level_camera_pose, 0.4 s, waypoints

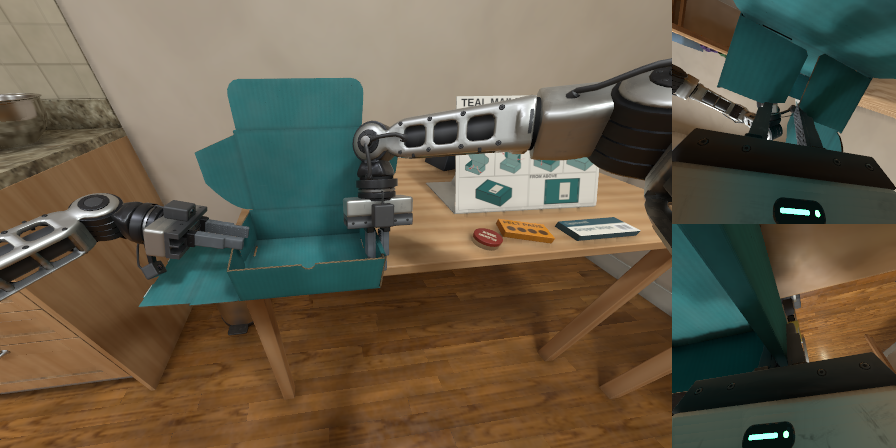R 75 300 289, 5 91 -41, 99 0 12, 9. L -175 258 314, 96 26 7, -12 16 98, 31. Base. Head -7 36. Camera 1120, 0 59 81, 100 0 0
R519575322505591459599500512009 L456565329596526507488516598031 B500500500 E500500

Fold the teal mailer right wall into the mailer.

R518581322505591459599500511008 L456567329596528506489516598032 E501500
